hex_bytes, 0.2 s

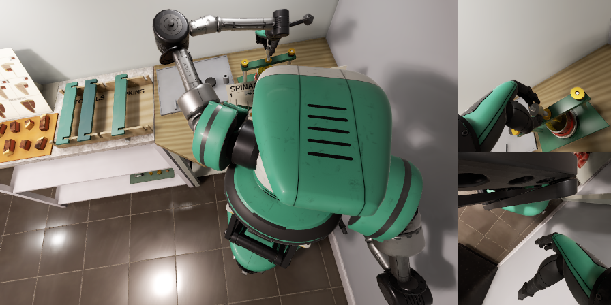R 350 994 107, 24 46 -86, -3 89 46, 96, tips 15 -12 123, 21 106 124, 4 106 125, -13 107 122, -28 104 102. L 106 707 750, 0 100 1, 26 0 -97, 21, tips 14 -28 124, 23 -64 125, 6 -64 125, -10 -43 56, -22 -42 51. Base. Camera 1778, -7 91 40, 100 8 0

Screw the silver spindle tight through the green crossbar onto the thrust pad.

8008008008008008000008008008008008008008008008008008008008008008007FC80D80B7FD7FDD01F15800800800800800800800800800800800800800800800800800800
